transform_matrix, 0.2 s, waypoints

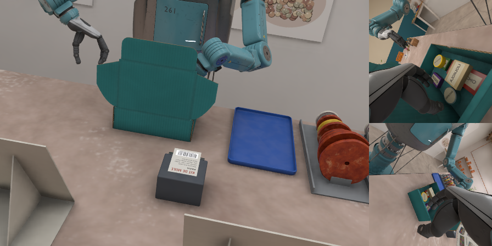R 487 -242 182, 29 11 -95, -30 95 2, 54, tips 15 12 124, 21 81 125, 4 81 125. L 544 51 99, 30 -5 -95, 17 99 0, 53, tips 16 -12 125, 21 -80 125, 4 -80 126. Base. Camera 1772 187 747, -87 -6 -50, -14 98 12
right matrix: -0.910 -0.299 0.288 0.487 -0.279 0.954 0.107 -0.242 -0.307 0.017 -0.952 0.182; gripper: 0.054; thumb: 0.015 0.012 0.124; index: 0.021 0.081 0.125; middle: 0.004 0.081 0.125
left matrix: -0.937 0.169 0.305 0.544 0.160 0.986 -0.053 0.051 -0.309 -0.001 -0.951 0.099; gripper: 0.053; thumb: 0.016 -0.012 0.125; index: 0.021 -0.080 0.125; middle: 0.004 -0.080 0.126
base: 0.000 0.000 0.000

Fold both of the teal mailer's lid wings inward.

right matrix: -0.872 -0.389 0.299 0.500 -0.364 0.921 0.138 -0.231 -0.329 0.011 -0.944 0.189; index: 0.021 0.082 0.125; middle: 0.004 0.082 0.125
left matrix: -0.913 0.262 0.312 0.536 0.245 0.965 -0.094 0.064 -0.326 -0.009 -0.945 0.135; gripper: 0.056; thumb: 0.016 -0.011 0.125; index: 0.021 -0.081 0.125; middle: 0.004 -0.082 0.126
